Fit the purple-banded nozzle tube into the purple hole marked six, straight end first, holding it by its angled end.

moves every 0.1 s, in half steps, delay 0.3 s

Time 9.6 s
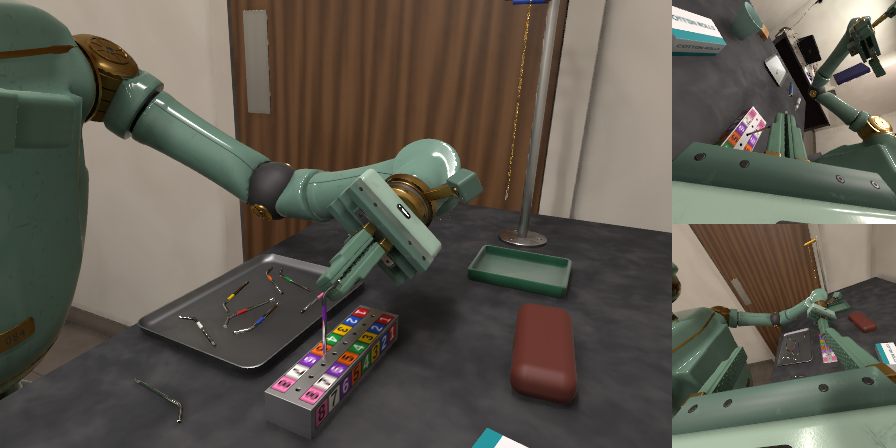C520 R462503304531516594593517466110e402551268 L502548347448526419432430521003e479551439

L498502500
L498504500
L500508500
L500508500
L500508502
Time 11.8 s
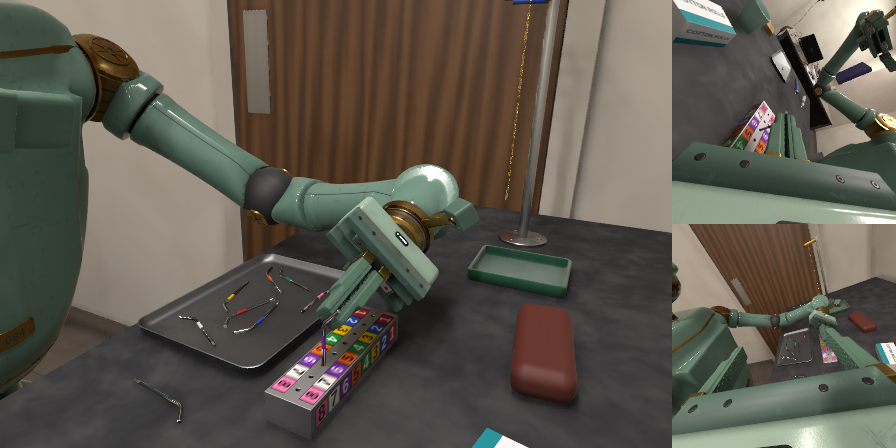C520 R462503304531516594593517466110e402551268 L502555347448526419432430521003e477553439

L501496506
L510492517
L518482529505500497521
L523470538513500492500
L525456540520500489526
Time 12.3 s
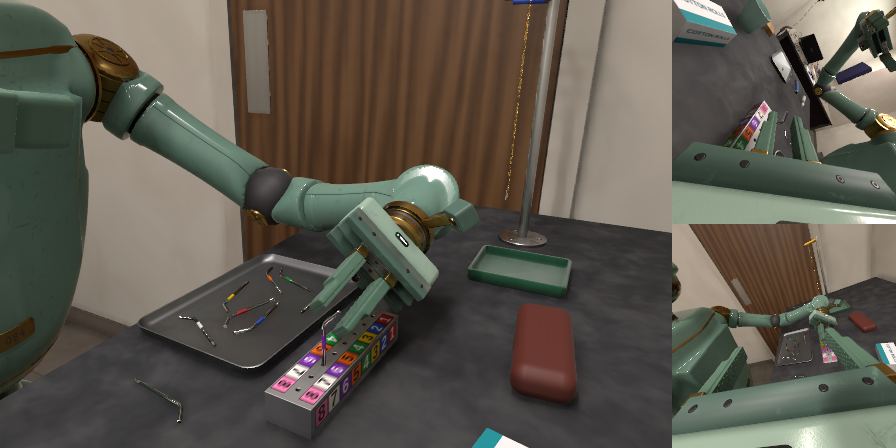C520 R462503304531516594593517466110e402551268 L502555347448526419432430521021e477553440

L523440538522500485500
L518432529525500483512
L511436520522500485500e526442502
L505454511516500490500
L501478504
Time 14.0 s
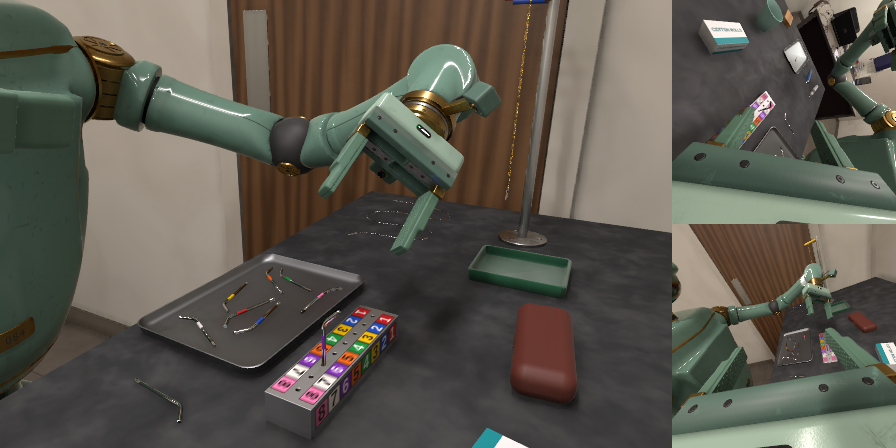C520 R462503304531516594593517466110e402551268 L510536359454552428422438505080e487534446

done
